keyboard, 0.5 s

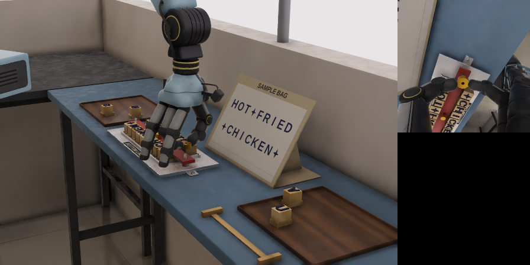R -31 476 1283, -2 100 -2, -66 -2 -75, 21, tips 0 -25 158, 30 101 174, 0 19 160, -30 100 173. Camera 535, 0 33 95, 100 0 0

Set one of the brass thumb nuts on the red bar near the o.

> f5 w1 x15
